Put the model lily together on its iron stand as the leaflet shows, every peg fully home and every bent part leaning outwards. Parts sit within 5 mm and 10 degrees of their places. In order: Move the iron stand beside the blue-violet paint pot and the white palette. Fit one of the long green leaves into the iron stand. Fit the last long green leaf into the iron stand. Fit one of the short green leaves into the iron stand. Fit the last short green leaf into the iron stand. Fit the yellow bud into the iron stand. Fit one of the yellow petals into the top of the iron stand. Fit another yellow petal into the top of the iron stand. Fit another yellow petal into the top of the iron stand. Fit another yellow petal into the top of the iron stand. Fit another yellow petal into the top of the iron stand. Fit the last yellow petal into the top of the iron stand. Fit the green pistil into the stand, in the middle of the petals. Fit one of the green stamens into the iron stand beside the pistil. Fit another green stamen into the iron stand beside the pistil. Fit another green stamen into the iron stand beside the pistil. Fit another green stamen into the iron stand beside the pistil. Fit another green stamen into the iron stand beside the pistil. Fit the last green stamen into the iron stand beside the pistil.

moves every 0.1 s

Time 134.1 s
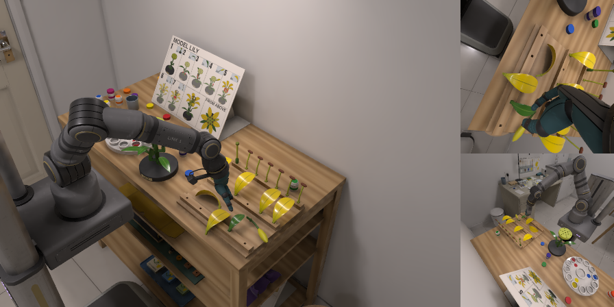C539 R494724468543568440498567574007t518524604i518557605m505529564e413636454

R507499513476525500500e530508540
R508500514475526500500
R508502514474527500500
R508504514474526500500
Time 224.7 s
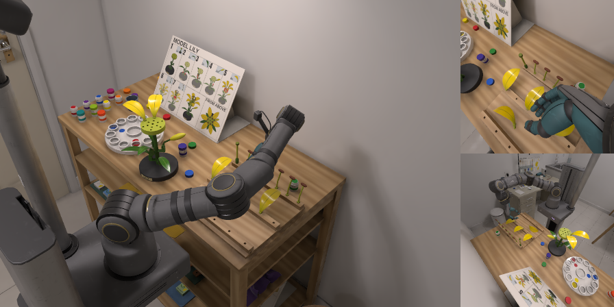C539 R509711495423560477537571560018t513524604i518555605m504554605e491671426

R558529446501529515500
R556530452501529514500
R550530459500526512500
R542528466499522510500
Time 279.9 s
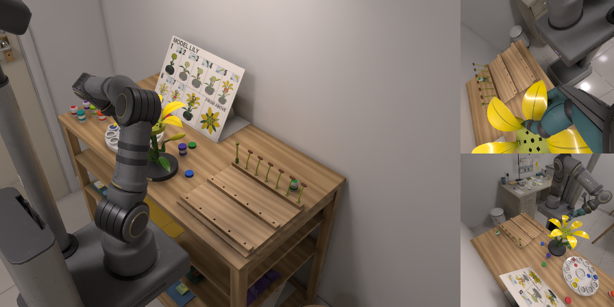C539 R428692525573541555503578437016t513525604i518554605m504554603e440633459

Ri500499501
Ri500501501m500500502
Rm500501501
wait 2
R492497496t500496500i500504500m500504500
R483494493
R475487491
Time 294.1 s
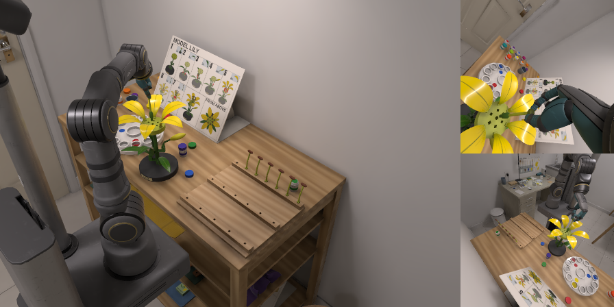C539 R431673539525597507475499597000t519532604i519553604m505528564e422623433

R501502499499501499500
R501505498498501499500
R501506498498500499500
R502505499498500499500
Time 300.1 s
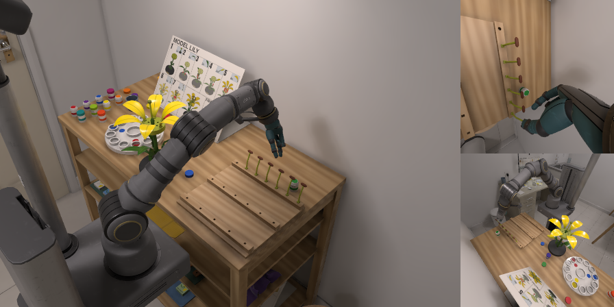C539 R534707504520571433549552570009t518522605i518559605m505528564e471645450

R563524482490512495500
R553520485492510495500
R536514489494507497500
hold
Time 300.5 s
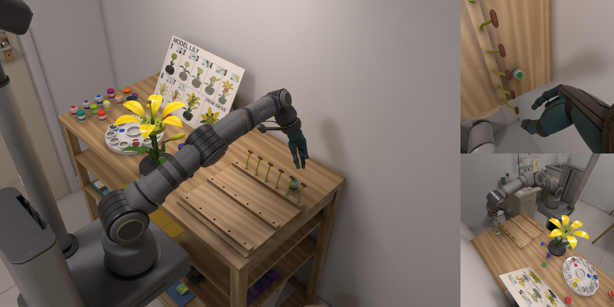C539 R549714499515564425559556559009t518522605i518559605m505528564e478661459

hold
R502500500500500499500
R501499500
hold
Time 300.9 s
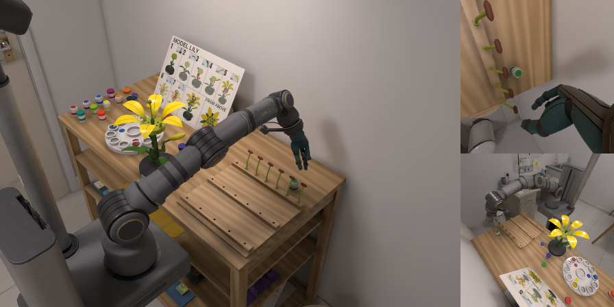C539 R550714499515564424559555558009t518522605i518559605m505528564e478663460

R501501499
R500510499
R499520497500499500500
R500526494e505500490
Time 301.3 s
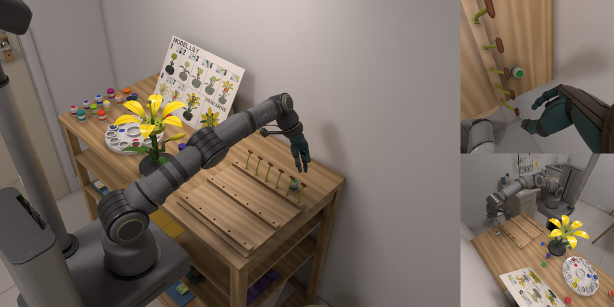C539 R550717499515564424559555559009t518522605i518559605m505528564e478663460

R501525490
R502521487501499500500
R503516486
R502512487
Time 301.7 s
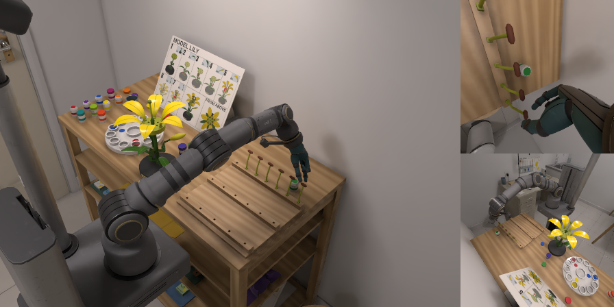C539 R551724495516564425559555559009t518522605i518559605m505528564e480662456

R502510489
R502506492
hold
hold
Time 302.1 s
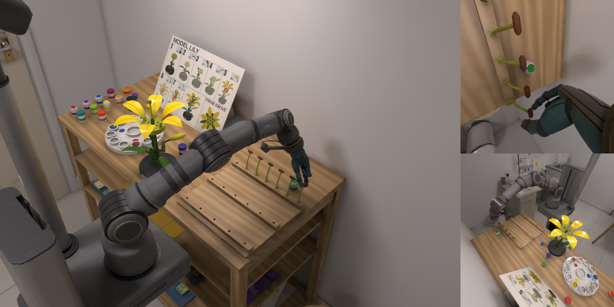C539 R551726493516564425559555560009t518522605i518559605m505528564e481661454

R500500499
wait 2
Rt500505500i500498500
Rt499508499i501495499
Rt500508499i501495499
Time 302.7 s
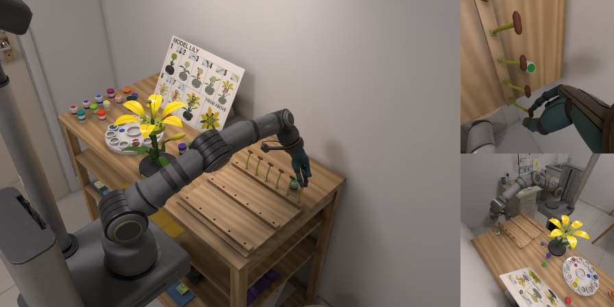C539 R551726493516564425559555560002t518528605i519556605m505528564e481661454

Rt500508498i500495499
Rt501508498i500495498
Rt501507498i499495498
Rt501506499i499495499
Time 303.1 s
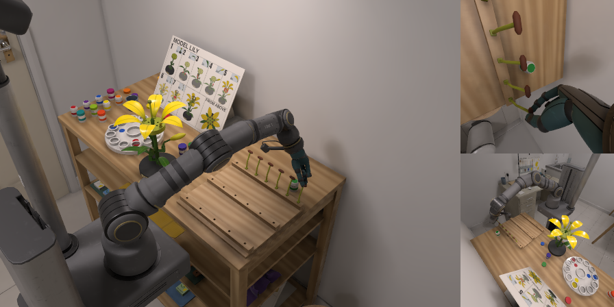C539 R551726493516564425559555560000t518534603i518552603m505528564e481661454

Rt501507498i499495498
Rt501507498i500495498
Rt502509497
Rt502510496
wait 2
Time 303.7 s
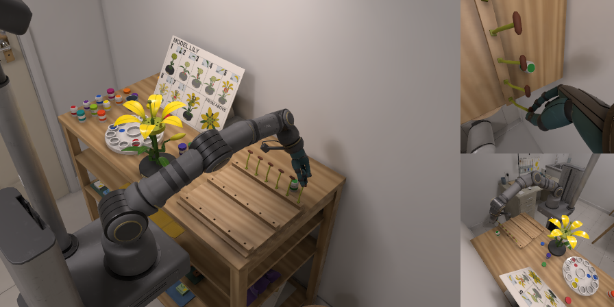C539 R551726493516564425559555560000t519536603i519553604m505528564e481661454

R499491499501500498500
R498481498503500497500
R496467498503498497500
R493457500503496498500
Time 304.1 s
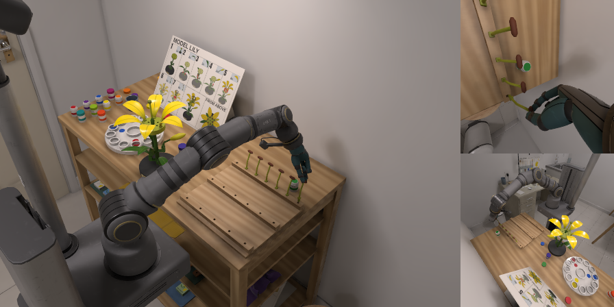C539 R551720492518566427559552561000t519537603i519554604m505528564e480657452

R486447504501490500500
R477439508500483501500
R467436512500475501500e475459475
R458436516500468502500
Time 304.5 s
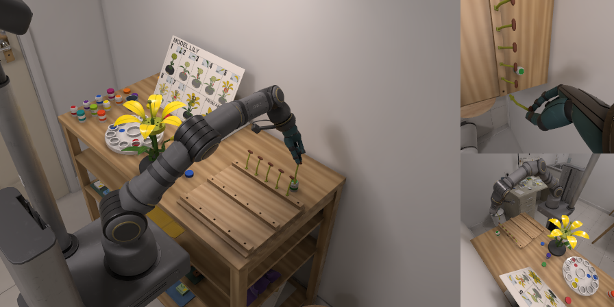C539 R544702495532566432547551572000t519537603i519554604m505528564e474646447

R450440519500463503500
R445444520500460503500
R440448522500458504500
R438452522501458505500
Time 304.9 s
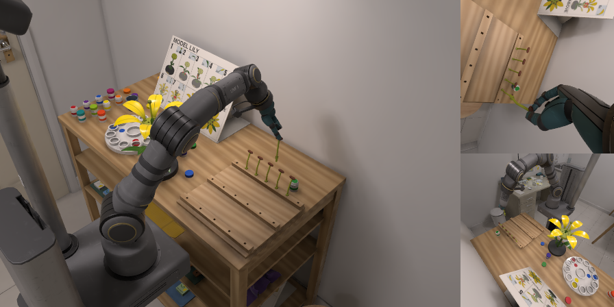C539 R528684502555568451511552585000t519537603i519554604m505528564e463634438

R436456522501458506500
R434459522501458507500e473483479
R432462522502458507500e478488481
R431464522503457508500e484492482
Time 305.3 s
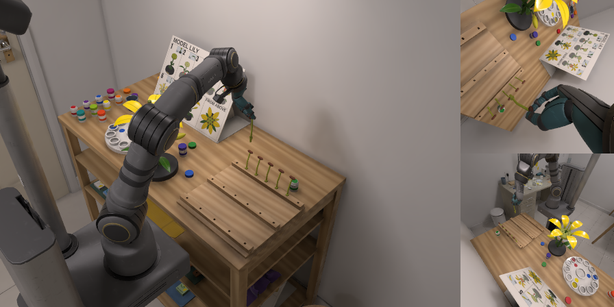C539 R508672511566572480470550581000t519537603i519554604m505528564e453628431

R430467522504457508500e489495484
R429469521504457508500e498498486
R428472521505458507500e506502487
R428475520506458506500
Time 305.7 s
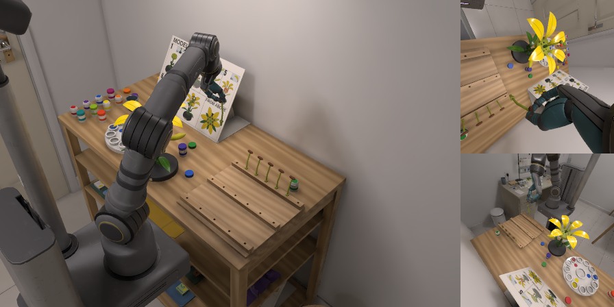C539 R485663519562577513433544560000t519537603i519554604m505528564e450626427

R427479519507457505500
R428482518507457503500
R428487518507457502500
R429492517507457500500
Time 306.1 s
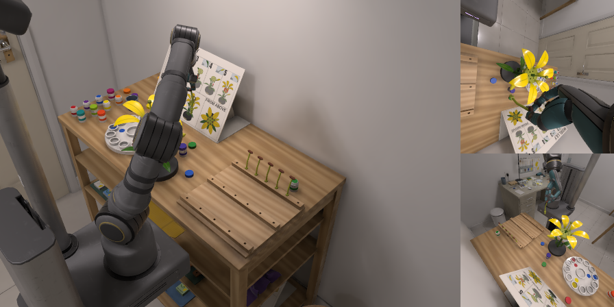C539 R462658526547577544412539527000t519537603i519554604m505528564e456629426

R429499516507458498500
R431505515507458497500
R433512514507459496500
R437519514506460495500
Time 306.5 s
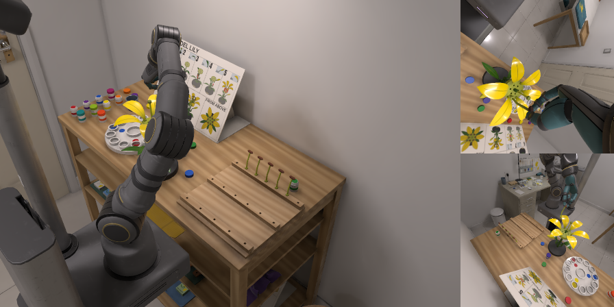C539 R440659532525571566410542489000t520537603i519554604m505528564e461631431

R445526512505465495500
R453531509504470495500
R466533506503478496500
R477533503502485497500
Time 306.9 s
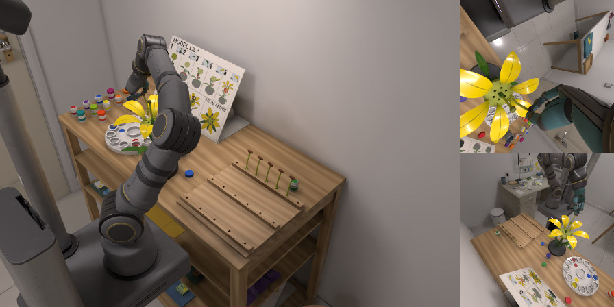C539 R425669536507568573420548464000t520537603i519554604m505528564e464634438

R487530502501491498500
R494525501
R498517500500498500500
hold
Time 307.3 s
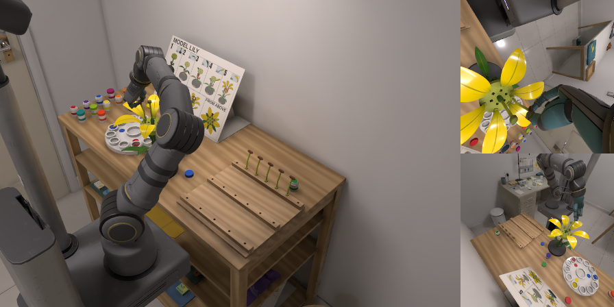C539 R422676536503567574423549459000t520537603i519554604m505528564e465636440

hold
hold
hold
hold
R502501499501496496500
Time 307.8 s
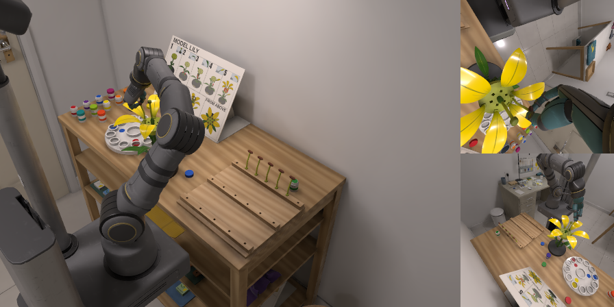C539 R422677536503567574423549459000t520537603i519554604m505528564e465636440

R503502499501493493500
R503502499501493493500
hold
hold
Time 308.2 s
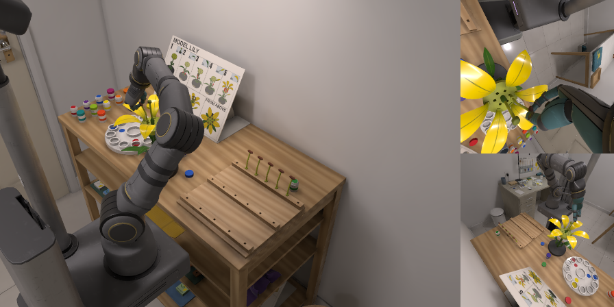C539 R423678536503566575429554455000t520537603i519554604m505528564e465636441

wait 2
R501500500500499500500
hold
R501501500
R501501500500499500500
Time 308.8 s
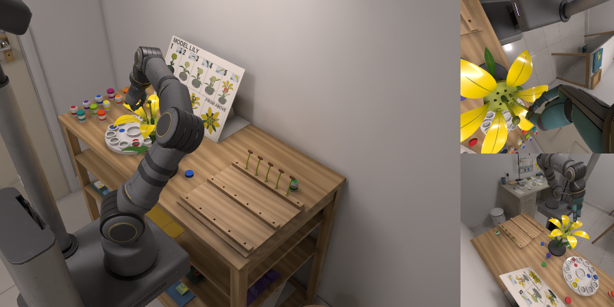C539 R423678536502566575429554454000t520537603i519554604m505528564e465636441

R500502500
R500502501
R499502501
R500502501
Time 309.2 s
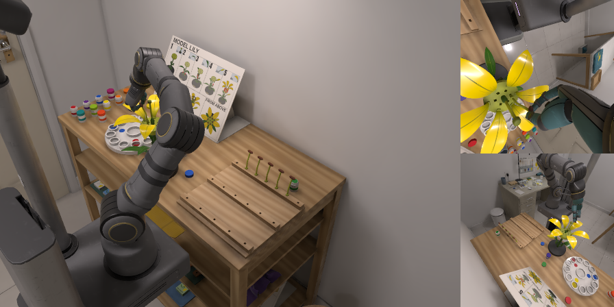C539 R423678536502566575430554454000t520537603i519554604m505528564e465636442

R500503500
hold
R501502499
hold
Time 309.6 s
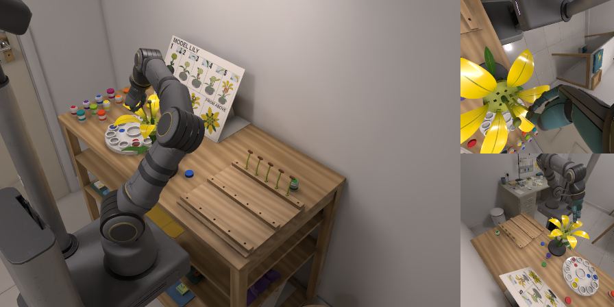C539 R422679537502566575430554454000t520537603i519554604m505528564e465637442

hold
hold
R501502500
R501504500
R501506500
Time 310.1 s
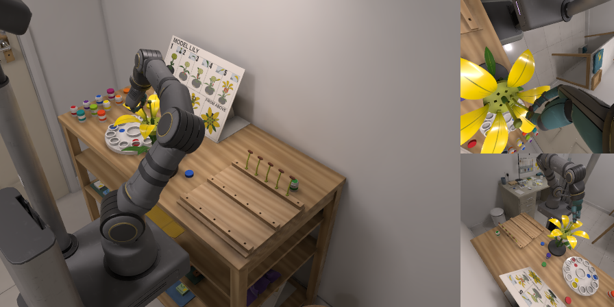C539 R423680536502566575430554454000t520537603i519554604m505528564e465637442

R501506499
R501506499
R501506500
hold
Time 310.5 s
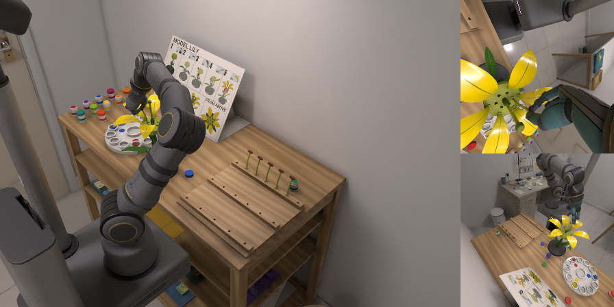C539 R423682536502566575430554454000t520537603i519554604m505528564e466637442

hold
hold
hold
Rt503495501i500502500
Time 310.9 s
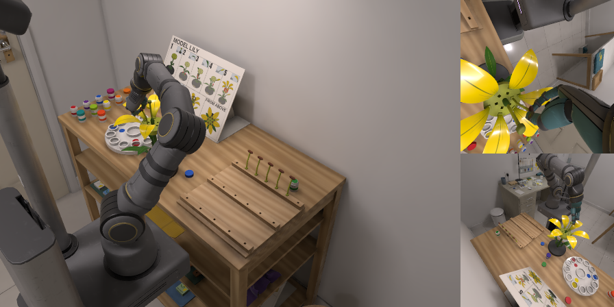C539 R423683536502566575430554454000t520536603i519554604m505528564e466637442

Rt505496500
Rt505496500i499502500
Rt502496500i500502500
Rt497494501i500502501
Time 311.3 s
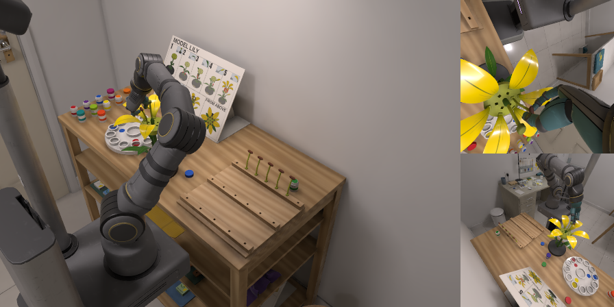C539 R423683537502566575430554454000t524531603i519556604m505528564e466637442

Rt495493502i500500501
Rt495494501
hold
Ri499500501
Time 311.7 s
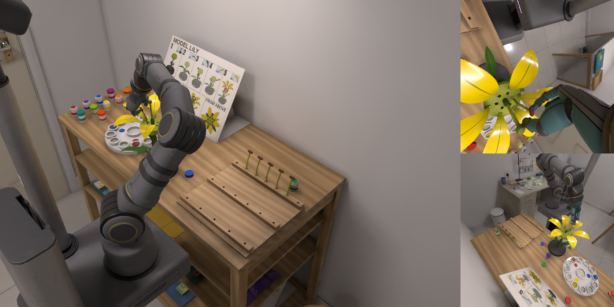C539 R423683537502566575430554454005t519525604i518556605m505528564e466637442

hold
Rt499500500
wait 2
R500493493
R500486486
